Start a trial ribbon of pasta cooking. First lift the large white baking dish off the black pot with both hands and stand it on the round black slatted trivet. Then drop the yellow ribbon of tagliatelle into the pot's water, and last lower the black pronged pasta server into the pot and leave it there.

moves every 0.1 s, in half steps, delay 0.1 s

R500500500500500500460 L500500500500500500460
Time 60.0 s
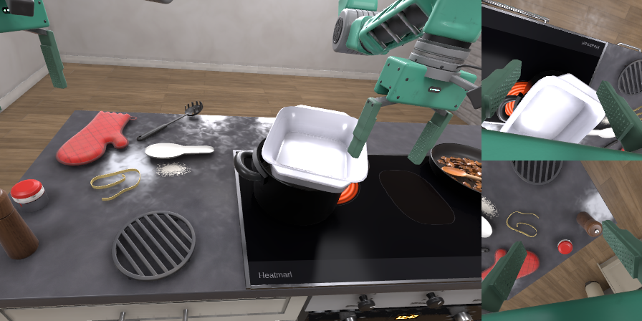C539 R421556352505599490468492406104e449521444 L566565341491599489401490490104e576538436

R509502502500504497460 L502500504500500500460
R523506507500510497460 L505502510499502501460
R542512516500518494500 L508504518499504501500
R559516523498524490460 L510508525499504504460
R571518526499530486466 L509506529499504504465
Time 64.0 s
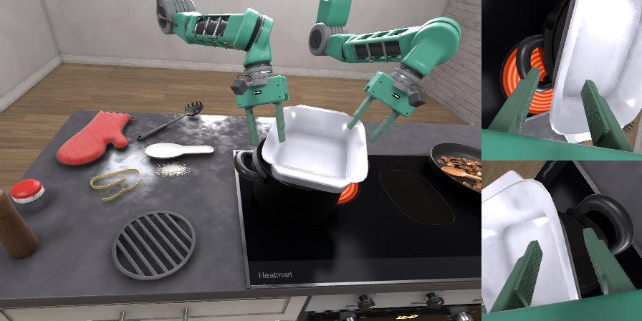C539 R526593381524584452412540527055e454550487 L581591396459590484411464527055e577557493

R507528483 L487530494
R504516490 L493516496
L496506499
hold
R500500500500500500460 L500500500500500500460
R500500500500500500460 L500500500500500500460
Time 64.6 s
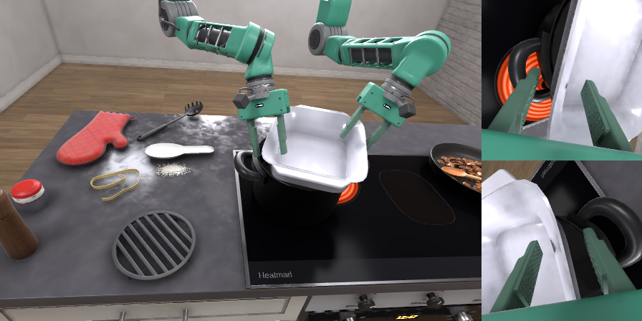C539 R527598378524584452412540527055e456551485 L579596395459590484411464527055e577558494

R500500500500500500460 L500500500500500500460
hold
R500500500500500500460
R500500500500500500460 L500500500500500500460
L500500500500500500460
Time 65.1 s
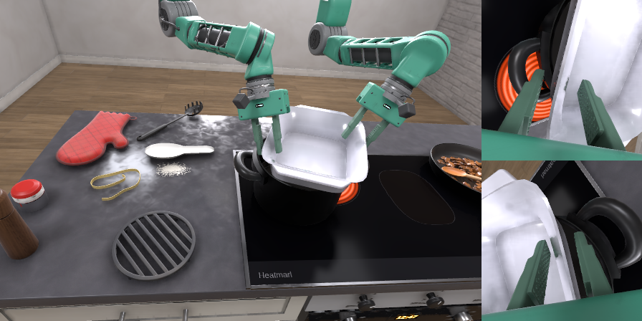C539 R527598378524584452412540527028e456551485 L579596395459590484411464527040e577558494

L500500500500500500464
hold
hold
hold
hold
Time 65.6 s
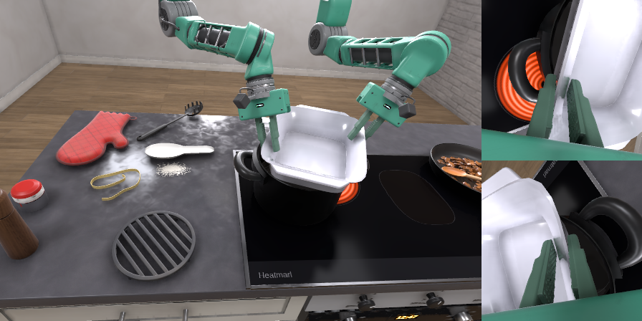C539 R527598378525584451413542526017e456551485 L579596395459590484411464526016e577558494

hold
hold
R496488502 L501488501
R496472502505504507500 L501472501499504499500
R494442498503504508500 L503448497
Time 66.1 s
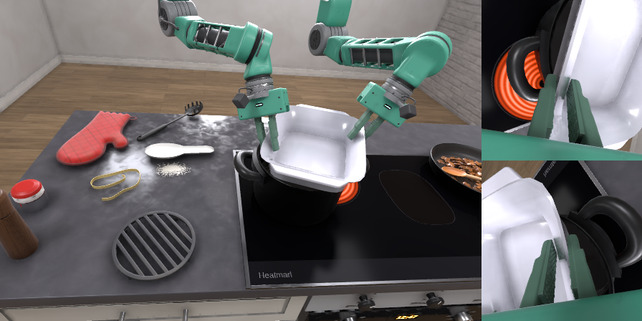C539 R527597379526584451413542526016e455551486 L578596396457589485411462525015e577558494

R495422490502506510500 L502430486497506500500
R486420482502514510500 L498430463497514500500
R479430476503524508500 L493438435497524500500
R474450466503534505500e524486467 L491454411496532499500e518494438
R474472463502538504500 L489474401494536498500e525480385
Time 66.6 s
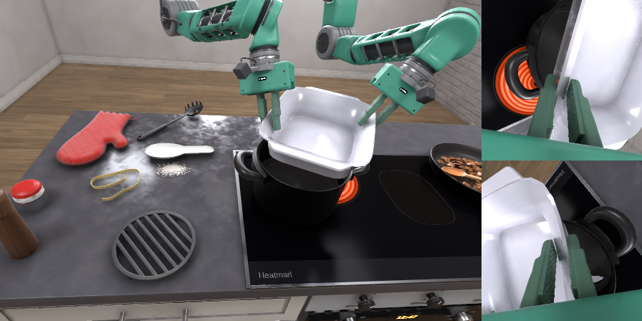C539 R524581376517585450414538535016e458549482 L577581387453588491416458534015e581557482

R474490466504538504500 L486492402497538497500
R475494465504538504500 L484496398497538497500
R478490464503540503500 L481494398494538498500
R481496467503538503500 L479496401493538496500
R483496468503536503500 L479498406493536496500
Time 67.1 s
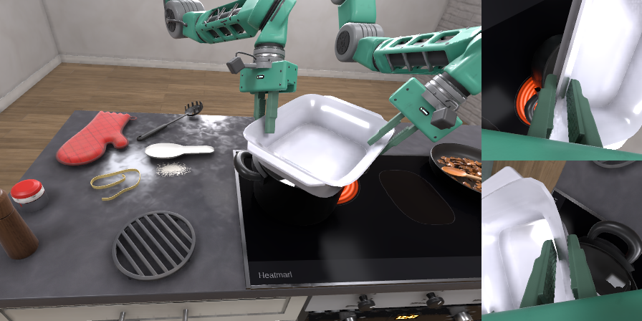C539 R519580368500585447431538561016e464549474 L572580360452587508432457560015e586545446

R487494470503534503500 L481496413494534498500
R490494475503528503500 L485496430493526499500
R493494481503522503500 L490498448493520499500
L494498471494512498500
R496496496504508501500
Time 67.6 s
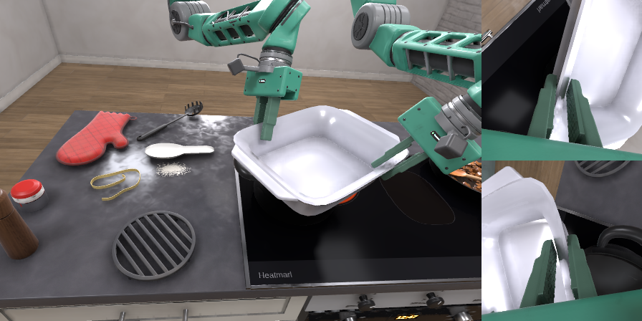C539 R517580363490585448443538573016e468548469 L568579345454587516445458572015e586532429

hold
hold
hold
B500497499
B502488496
B503475492
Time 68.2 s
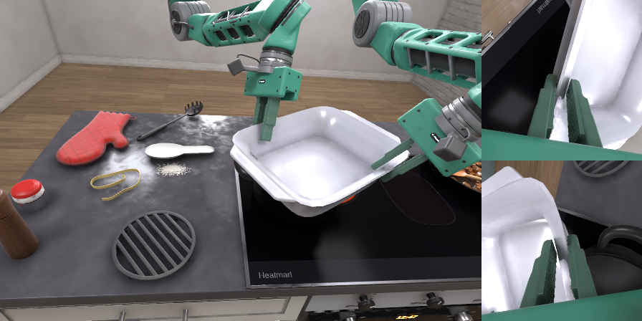C539 R517580363490585448444538573016e468548469 L568579345454587516445458572015e585532428

B505462487
B506451483
R494496498 B507442480
B507435478
B508433477
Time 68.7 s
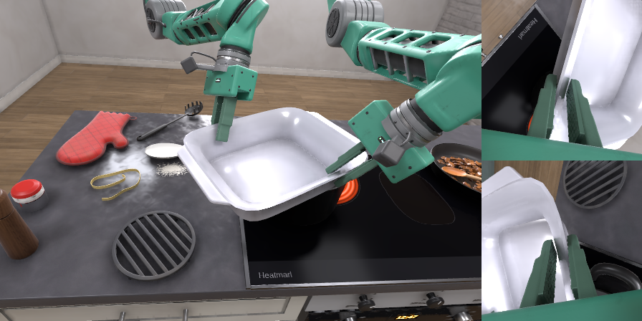C539 R492580359487585449447538576016e447548467 L542579339455587519448458574015e563532421

B508434477
B507437478
B506442480
B506451483
B505462487
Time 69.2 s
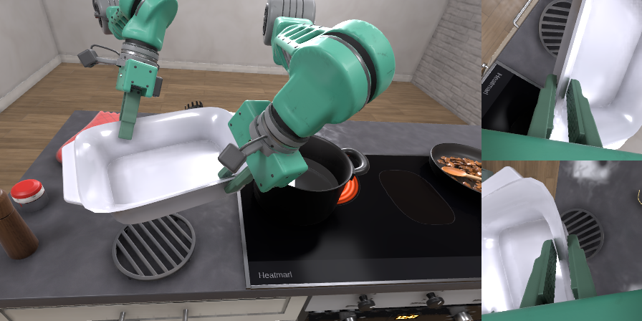C539 R448580355483585450454538580016e413548467 L496579332457587522454458578015e525532412

B503475492
B501488496
hold
hold
hold
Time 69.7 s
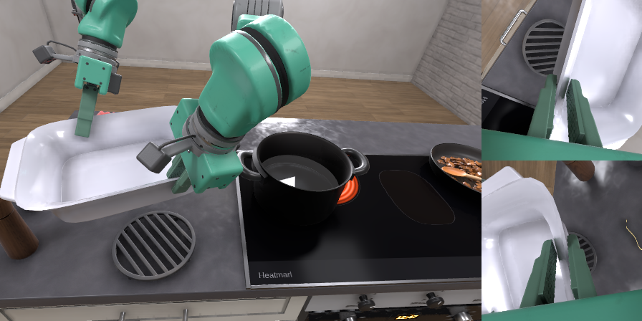C539 R433580355482585450456538581016e401548467 L481579330457587523457458580015e512532409

hold
hold
R501502499500500500500 L501498499500500500500
R501510499e500510500 L501506499e500510500
R499522499e501522496 L501520499e499526501
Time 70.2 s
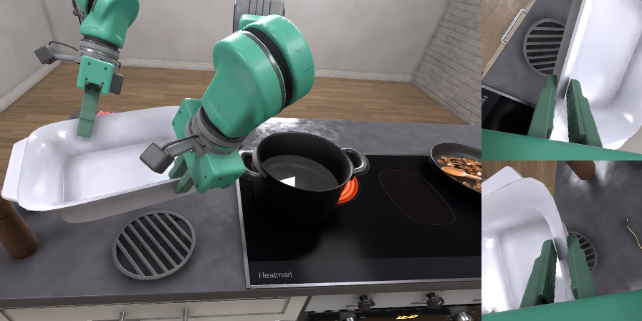C539 R434580355482585450456539581016e401549468 L481579330457587524456457579015e512531409

R499532499e505536491 L501538499e499544504
R499544499e504544493 L501548499e499550504
R499550499e504546493 L501554499e499552504
R498548496e504544493 L501552496e499550504
R498544496e505544491 L501548496e500550503
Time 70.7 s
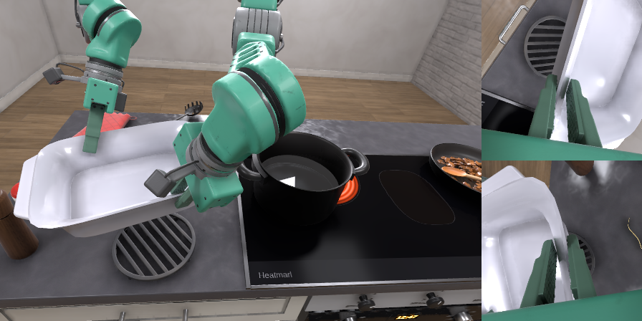C539 R434592355483584449455539580016e401560469 L481591330457587524456456578014e512542409

R500542497e505544491 L503546497e499550504
R499536499e505542491 L501540499e500550506
R499538499e505542491 L501544499e499550504
R498538496e505542491 L501542496e500550503
R500542497e505544491 L503546497e500550503
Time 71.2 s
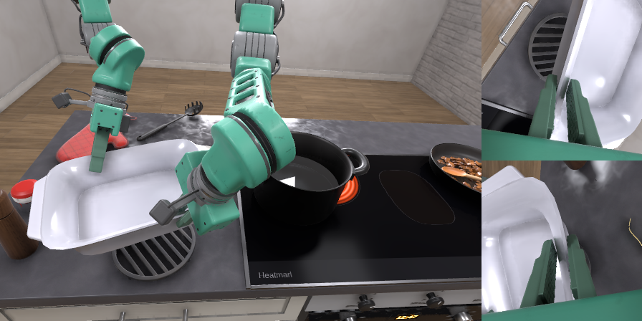C539 R433604355483584449455539580016e401572469 L481603330457587525456456578014e512554409

R500538497e505542491 L503542497e499550504
R499538499e505542491 L503542497e499550504
R498536496e506542490 L501538496e499550504
R498528496e505542488 L501532496e500548503
R500512497e505526488 L503516497e499532504
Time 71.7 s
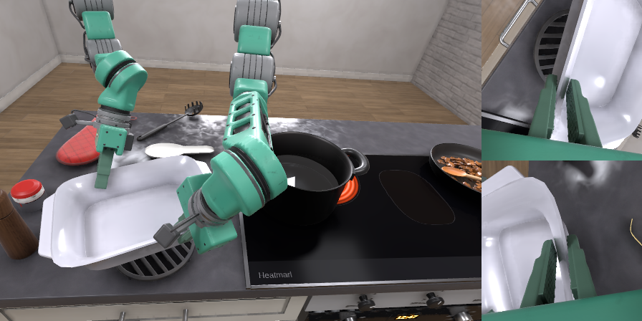C539 R434614355483584449455539580016e401581469 L481613330457587525456456578014e512563409

hold
hold
R498496496
hold
L500500497
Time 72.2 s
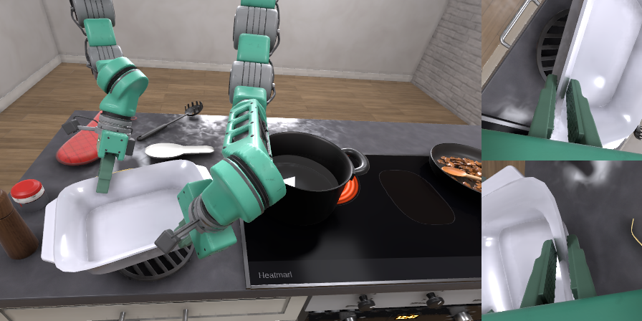C539 R434616355483584449455539580016e401585468 L481615330457587524456456578014e512567409

R500496497 L503502497
R508506497 L511512497
R518518495502502504500 L520526496493502502500
R522532493 L524540497
R521540495 L521546497
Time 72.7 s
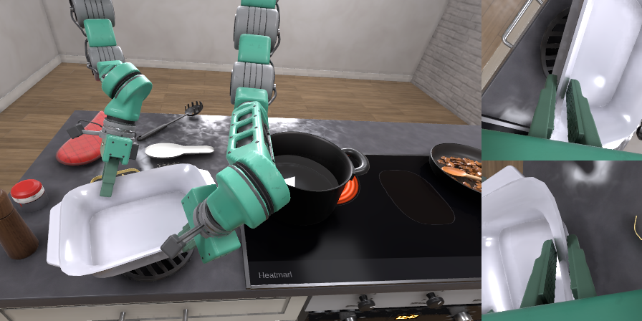C539 R436619355482584448454539580016e401585468 L483618330456587524456456578014e513567409

R512536495503504503500 L513542498496504502500
R507528495 L507534498
R502520494 L504526498
R501518496 L501524501
R498510496 L500516500
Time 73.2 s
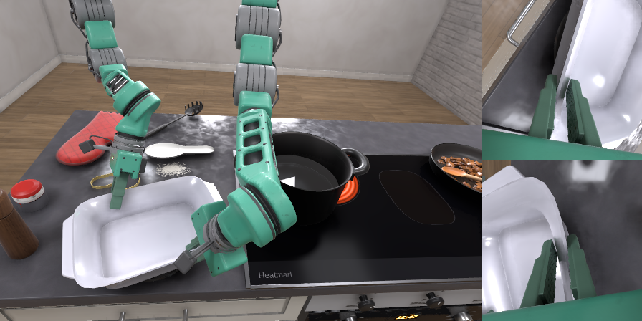C539 R439628354482583448454540579016e402586468 L486627330455586523456456578014e514568409

hold
hold
hold
R497508500504504501530 L497508503493502499530
hold
L497508503496504499500
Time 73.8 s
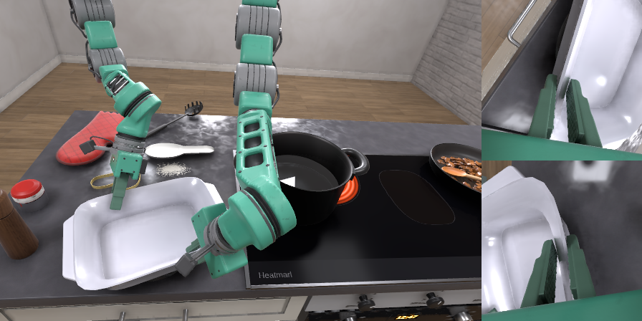C539 R439628354482583447454541579015e402586468 L486628329455586523456456578014e514568409

hold
hold
R499500499504502501500
hold
hold
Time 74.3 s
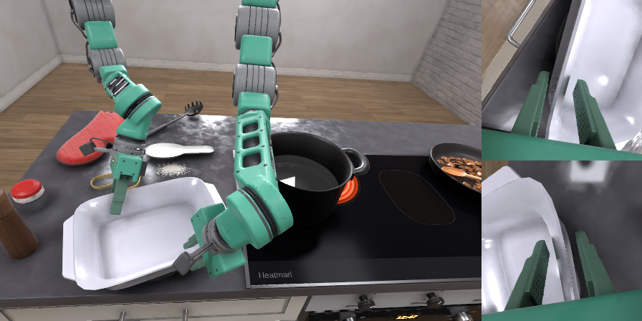C539 R438629354480584449455538581040e402586467 L486629330456587523457457580037e514568410

hold
hold
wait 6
R505484510 L510484495
R508464521 L519466490
R513440536 L533440484
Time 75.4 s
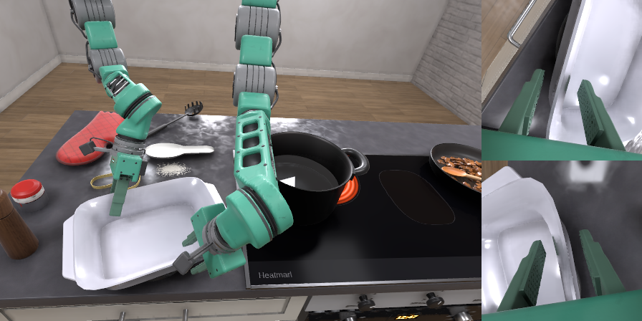C539 R439627355480584449455538581045e402586468 L487627329456587523457457580044e515568409

R511426550501498501477 L543428482500498500500
R493424568506492508500 L566430483500492500500
R469436580511484515500 L584442489500486500500
R447460589515478522500 L599458497501482501500
R439484593516476525500 L602464500501480501500
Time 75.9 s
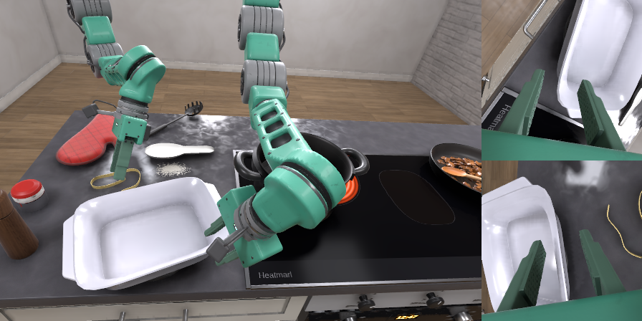C539 R436610371479585451447532578044e396583477 L502611326454587519452458577044e522564407

R436514590517478526500 L606468498501480501500
R438542587517478526500 L605468500501478501500
R442560580517480523500 L602472500503478500500
R449564570515482522500 L592472499503482500500
R459556555511486518500 L574478499500486500500
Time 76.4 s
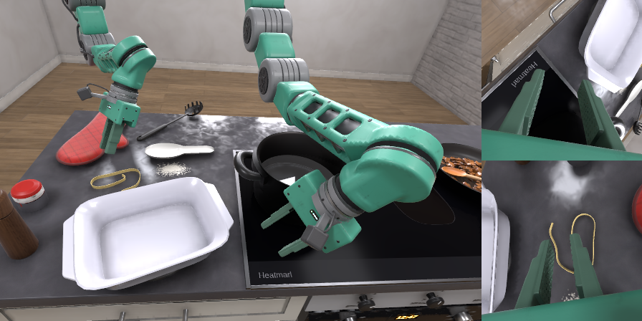C539 R421617392470586458428509569022e383580494 L528604326451586512439456566044e534561408

R472542537508490512500 L555482498500490500500
R486524519 L528494501500494500500
R493510507
R500500500 L500500497
hold
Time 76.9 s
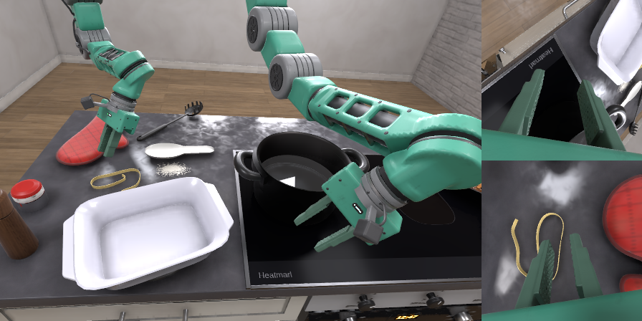C539 R416624398466585460424500565022e380579498 L538601326450586509435456562044e537559408

hold
L500498500
R499502499500500500503
R494518495
R487536488
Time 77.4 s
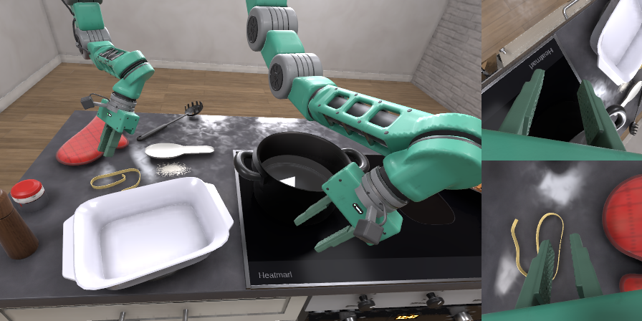C539 R416625398466585460424500565022e380579498 L538600326450586509435456562044e537559408

R480556480
R476564476
R479560479
R483546483
R491532486
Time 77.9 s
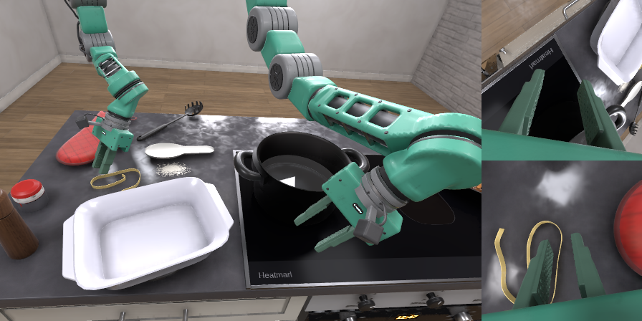C539 R411638393466585460424500565025e383582499 L538601326450586509435456562044e537559408

R492526491
R494514495
R494516495500500500475
hold
hold
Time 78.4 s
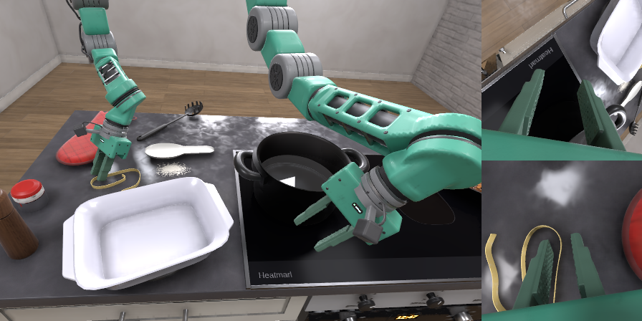C539 R411641392466585460424500565025e384583498 L538601326450586509436456562044e537559408

hold
R497514495
hold
hold
hold
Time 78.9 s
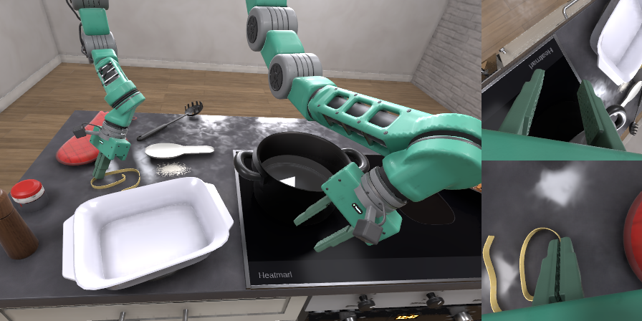C539 R410642392466585461424500565002e384583498 L538601326450586509436456562044e537559408

hold
hold
hold
hold
R500490497499498501500
R500468497499494501500
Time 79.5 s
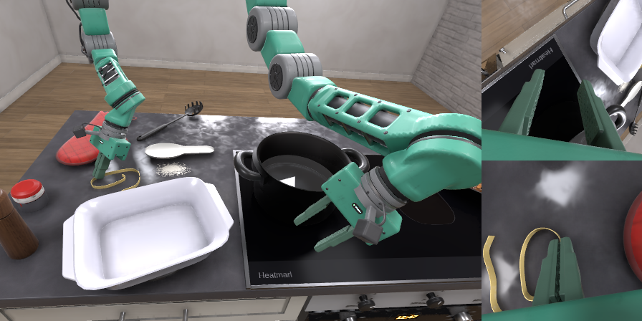C539 R410642392466585460424500565001e384583498 L538601326450586509436456562044e537559408

R501432496497492500500 L500500500
R501408496497490500500
R505392494496490502500
R512388489497488503500e502480491 Le500502500
R524386482497488503500
